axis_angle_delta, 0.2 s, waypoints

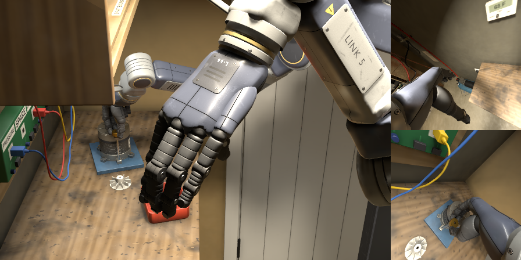R 452 -503 975, 1 0 -100, 15 -99 0, 16, tips 14 29 124, 25 59 126, 6 62 125, -9 40 59, -21 40 53. L 627 278 1352, 4 -8 -100, -93 -36 -1, 96, tips 15 12 123, 21 -106 124, 4 -106 125, -13 -107 122, -28 -104 102. Base. Camera 850 722 1678, -40 -78 -48, -89 46 0

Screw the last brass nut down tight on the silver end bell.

right position: 0.0 0.1 0.1; rotation: -0.02 0.09 -1.00 8.5; gripper: 1.9; thumb: 0.0 -0.2 0.0; index: -0.1 0.2 0.0; middle: 0.0 0.2 0.0; ring: 0.0 0.0 0.1; little: 0.0 0.0 0.1
left position: -0.1 0.0 0.0; rotation: -0.97 -0.20 -0.11 0.1
base: 0.0 0.0 0.0
